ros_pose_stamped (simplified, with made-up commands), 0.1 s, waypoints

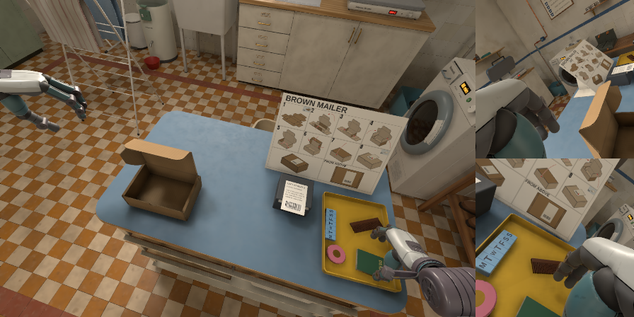R 734 -499 58, 2 0 -100, 100 -9 2, 99, tips 21 -2 153, 30 118 154, 6 118 154. L 739 422 320, 18 -24 -95, -67 68 -30, 56, tips 21 -20 153, 30 -96 155, 6 -97 155. Base. Camera 441 -116 730, 60 14 -79, 28 -96 5
right_pose: {position: {x: 0.7341, y: -0.4988, z: 0.0579}, orientation: {x: 0.738, y: 0.675, z: 0.005, w: 0.008}}
right_gripper: {position: 0.0994}
right_thumb: {thumb_x: 0.0215, thumb_y: -0.0020, thumb_z: 0.1530}
right_index: {index_x: 0.0302, index_y: 0.1178, index_z: 0.1545}
right_middle: {middle_x: 0.0056, middle_y: 0.1178, middle_z: 0.1543}
left_pose: {position: {x: 0.7389, y: 0.4219, z: 0.3199}, orientation: {x: -0.369, y: 0.917, z: -0.148, w: 0.038}}
left_gripper: {position: 0.0564}
left_thumb: {thumb_x: 0.0208, thumb_y: -0.0196, thumb_z: 0.1531}
left_index: {index_x: 0.0302, index_y: -0.0962, index_z: 0.1546}
left_middle: {middle_x: 0.0057, middle_y: -0.0966, middle_z: 0.1547}
base: {forward: 0.0000, left: 0.0000, turn_left: 0.000}

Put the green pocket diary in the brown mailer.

right_pose: {position: {x: 0.7341, y: -0.4987, z: 0.0328}, orientation: {x: 0.735, y: 0.678, z: 0.005, w: 0.010}}
right_thumb: {thumb_x: 0.0215, thumb_y: -0.0019, thumb_z: 0.1531}
right_index: {index_x: 0.0301, index_y: 0.1180, index_z: 0.1544}
right_middle: {middle_x: 0.0057, middle_y: 0.1182, middle_z: 0.1543}
left_pose: {position: {x: 0.7389, y: 0.4216, z: 0.3200}, orientation: {x: -0.373, y: 0.916, z: -0.145, w: 0.035}}
left_gripper: {position: 0.0566}
left_thumb: {thumb_x: 0.0209, thumb_y: -0.0194, thumb_z: 0.1531}
left_index: {index_x: 0.0302, index_y: -0.0963, index_z: 0.1546}
base: {forward: 0.0000, left: 0.0002, turn_left: 0.001}
